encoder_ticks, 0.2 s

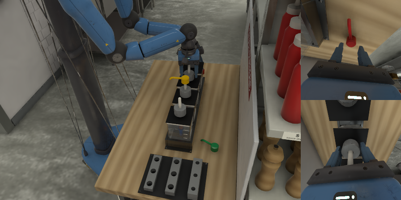R joints -25 16 87 0 -103 -74, 492 -19 183, 1 0 -100, -99 -16 -1, 58. L joints 6 3 78 1 -61 -1, 519 259 55, 34 3 -94, -8 100 0, 46. Torso joints 826. Base. Camera 656 -1042 920, -26 71 -65, 96 26 -10
1758,2234,3033,2047,881,1208,58,2114,2082,2938,2055,1353,2035,46,826,0,0,2048

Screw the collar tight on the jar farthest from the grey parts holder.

1759,2234,3032,2048,882,895,58,2114,2083,2937,2055,1354,2034,46,826,0,0,2048
